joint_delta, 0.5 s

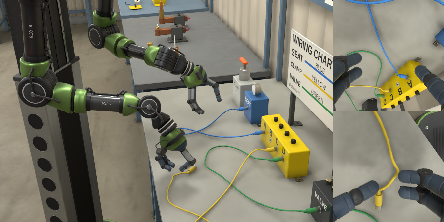R joints -21 -15 97 -25 -45 -139, 421 -124 34, 6 3 -100, -99 12 -5, 24, tips 0 -21 129, 12 20 131, -12 20 130. L joints -22 -23 113 -54 -62 -80, 438 182 132, 47 -5 -88, 53 82 24, 75, tips 0 47 146, 12 -46 147, -12 -45 147. Torso joints 827. Base. Camera 872 -1230 849, -35 82 -45, 93 37 -5

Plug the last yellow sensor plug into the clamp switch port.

R390431522137615983499t500500500i500499500m500500500 L500500500500500500499t500500500i500500500m500500499
